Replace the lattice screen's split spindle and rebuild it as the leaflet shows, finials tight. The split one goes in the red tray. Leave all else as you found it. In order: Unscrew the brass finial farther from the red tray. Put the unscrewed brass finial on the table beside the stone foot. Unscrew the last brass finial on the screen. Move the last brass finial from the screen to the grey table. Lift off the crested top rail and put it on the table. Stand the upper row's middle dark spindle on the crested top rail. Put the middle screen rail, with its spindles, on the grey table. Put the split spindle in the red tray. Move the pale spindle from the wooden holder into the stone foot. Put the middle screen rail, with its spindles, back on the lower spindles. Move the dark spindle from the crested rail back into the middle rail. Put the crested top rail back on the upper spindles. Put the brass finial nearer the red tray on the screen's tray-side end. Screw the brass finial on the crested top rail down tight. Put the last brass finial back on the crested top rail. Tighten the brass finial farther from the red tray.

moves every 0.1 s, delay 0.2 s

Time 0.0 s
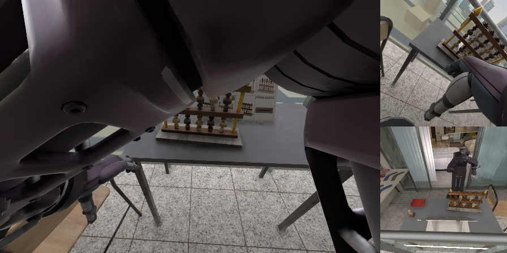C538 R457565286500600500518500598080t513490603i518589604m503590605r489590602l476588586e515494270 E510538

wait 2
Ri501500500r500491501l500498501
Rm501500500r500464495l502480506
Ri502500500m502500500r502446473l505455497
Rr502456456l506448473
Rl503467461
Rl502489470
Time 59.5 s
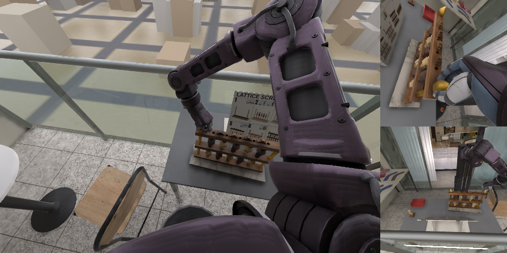C554 R508608330494600504576508436019t513524604i520555605m505557605r491536547l482535543e539523320 E485554

R500485490500509500500m500491497e502484493
R502488477500523500500t501514495i499494498m500490496e512487493
R505494466500537500500t501515495e528496495
R507498458500545500500e545508496
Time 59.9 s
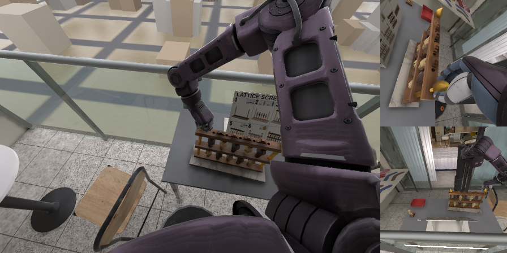C554 R508604328494600505573508432020t512523605i520555605m505557606r491536547l482535543e539518319 E485554

R506501456499549500500t502521493i499492498m500487495e557521495
R504504458499551500500t503527489i498489496m499485493e563532492
R502507465499551500500m499484493e560541488
R498511472499551500500t503527489i498488496e555543484
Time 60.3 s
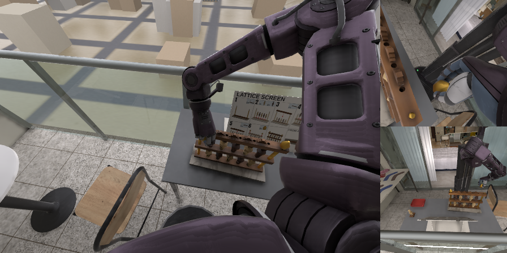C554 R510602315497600508530509405020t512523604i520555605m505557605r491536547l482535543e556520317 E485554

R495516479499552501500t503528488m500483493e545537481
R493520486500552501500t503527489e537533480
R491523493500551500500t502525491i499489497m500485494e528530483
R489526498500550501500t502522492i499490497m500487495e518527487
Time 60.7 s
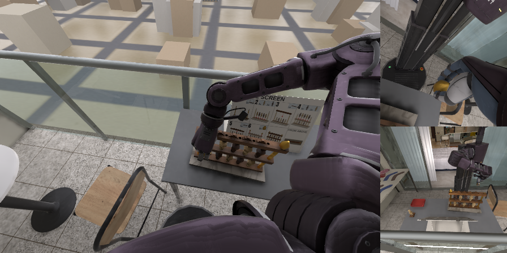C554 R510607301504600507450508414019t512524604i520554605m505557605r491536547l482535543e577536311 E485554

R487527502500548501500t501518494i499493498m500489496
R486528505500547501500t501514496i499495499m500491497
R486529507500546501500t501511497i499496499m500492497e503541495
R485532509501548501500t501510497i499497499m500493497
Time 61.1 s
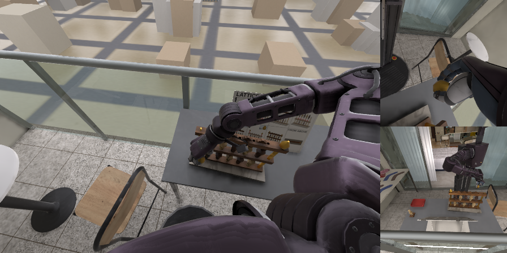C554 R506618300508600503406508468019t512524604i520554605m505557605r491536547l482535543e585546306 E485554

R485535510502550501500t501510498
R482537511502551501500t501513497i499495499m500491497
R481539512502552501500t501520493i499492497m499487495
R481541513502551501500t502525491i498489497m499486494e463557497
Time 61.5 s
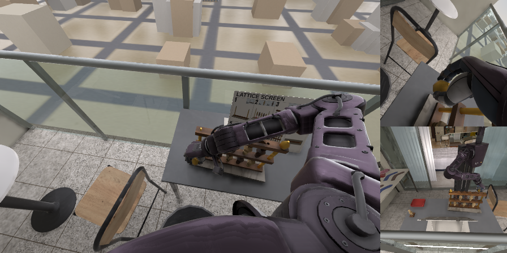C554 R501632303508600497407508535020t513523604i520555605m505557605r491536547l482535543e583566306 E485554

R481541512501549500500t502523492i498491497e452540506
R483533508501538500500t502521493m500487495e441502529
R488523507502525500500e436471541
R493517508502519499500t501519494i499493498m500488496e440465535
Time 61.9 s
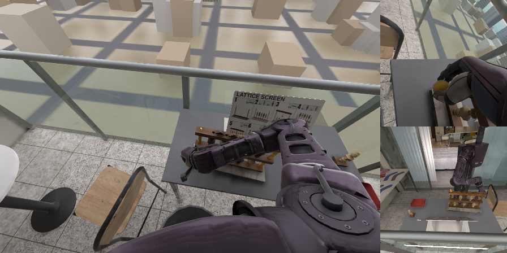C554 R493649308503600493454508589019t513524604i519554605m505557605r491536547l482535543e567587307 E485554

R495515507501518499500t501518494m500489496e450478519
R494515506501518500500t501516495i500494498m500490496e457490509
R493517505501519500500t500515495m500491496e463499503
R490527506500524499500t500514496i500495499e463511496
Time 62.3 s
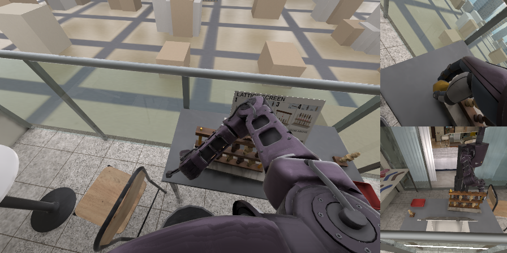C554 R490658311501600494485507599019t513523604i519554605m505557605r491536547l482535543e543577319 E485554

R488534507500527499500e468523489
R491531504500518500500t501518495i499494499m500489496e483525487
R497521501500507500500t501518494i498493498
R500511499
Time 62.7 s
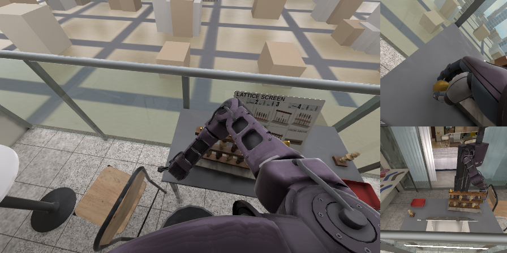C554 R486669314499600494518506598020t513523604i520555605m505557605r491536547l482535543e528581318 E485554

R500503499t501515495i499494498m500490496
Rt501514496i499495498m500491497
hold
Rt500510497i499497499m499493497
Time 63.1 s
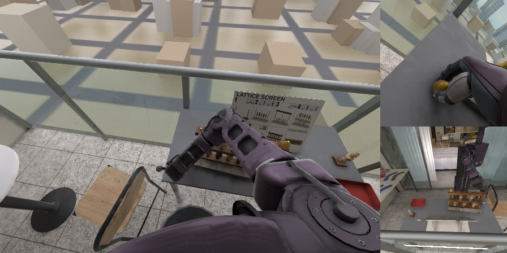C554 R485675315499600494525506597019t513523604i520554605m505557605r491536547l482535543e527586316 E485554

Rt500503499i500499500m500498499
Rt500499500i500501500m500501500
Rt500497500i500503500m501504500
Rt500495500i500506500m500505500
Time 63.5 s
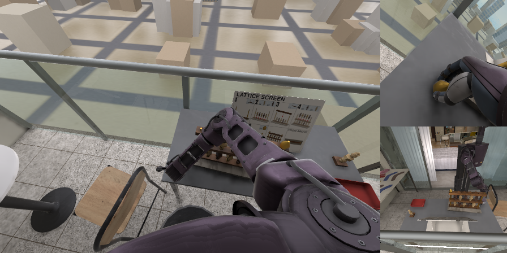C554 R486675315499600494524506597021t513522604i520555605m505557605r491536547l482535543e527586316 E485554

Rt500490500i500510500m500509500r500500503l500500502
Rt500493500m500506500r500498505l500498504
Rm500503500r500498506l500499503
Ri500501500r500499503l501499504
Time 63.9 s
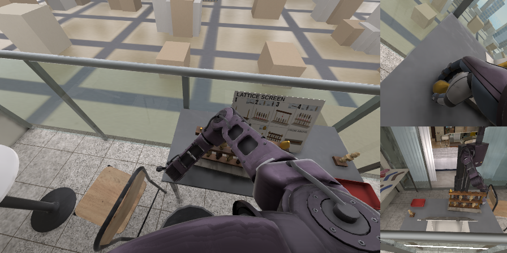C554 R486675315499600494524506597032t513517605i520561605m506563605r491536547l482535543e527586316 E485554

Rr500500502l501499503
Rr500500502
hold
Rl500500501
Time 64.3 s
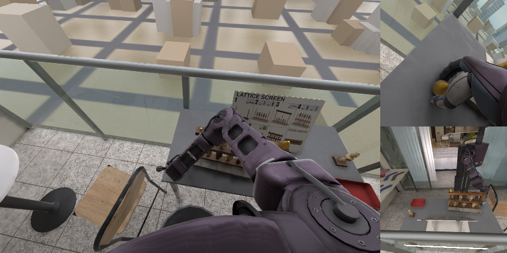C554 R486675315499600494524506597040t513513604i520566605m506566605r491535553l482533548e527586316 E485554

Rr500499501
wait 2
R499488499
R499475500500499500500e497477511
R499461502500494500500e496461517
R498450503500488500500e502453518
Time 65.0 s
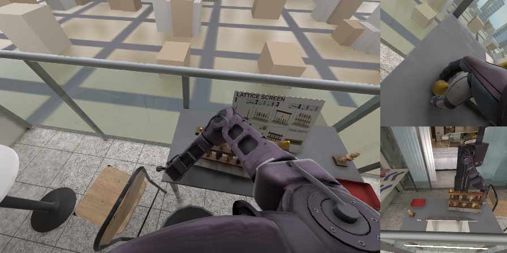C554 R486674315499600494524506597040t513513604i520565605m506566605r492534555l482533550e528585316 E485554

R498443505499483500500e510448516
R497440507499481500500e514444513
R496440507499483499500e515446508
R496440508499487499500
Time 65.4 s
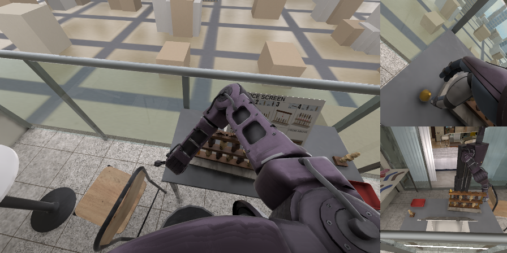C554 R485653316499600494509507599040t513513604i520565605m506566605r492534555l482533550e529566323 E485554

R500441509499490500500e520444499
R504441509499492500500
R510441510500494500500
R515443510500496499500e537452485
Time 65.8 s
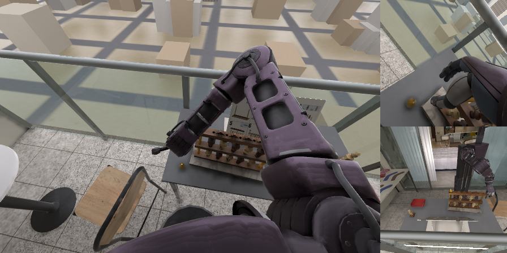C554 R484631320501600493490507599040t513513604i520565605m506566605r492534555l482533550e536543325 E485554

R518445510500497499500e538454480
R518448509500498500500e538460476
R515457507500498500500
R511469505
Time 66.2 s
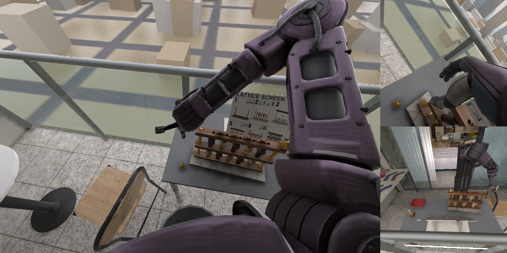C554 R489607324501600493482508598040t513513604i520565605m506566605r492534555l482533550e550523319 E485554

R505484503
hold
hold
R499500499
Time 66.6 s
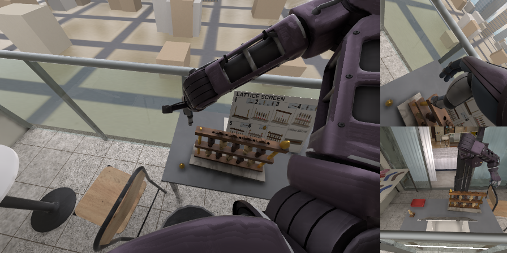C554 R495590327501600493480507598040t513513604i520565605m506566605r492534555l482533550e560514312 E485554

B500499499
B499495492
B497487478
B494477463
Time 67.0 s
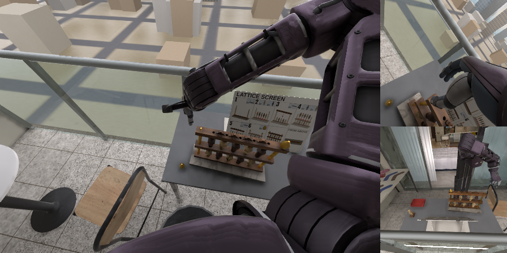C554 R496590327502600492480508598040t513513604i520565605m506566605r492534555l482533550e561514312 E485554

B492468449
B490461438
B489458432
B488457430
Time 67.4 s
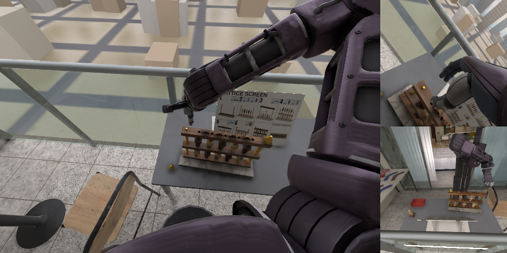C554 R496590327502600492480508598040t513513604i520565605m506566605r492534555l482533550e562514312 E485554

B488457430
B489460435
B491465443
B493473456
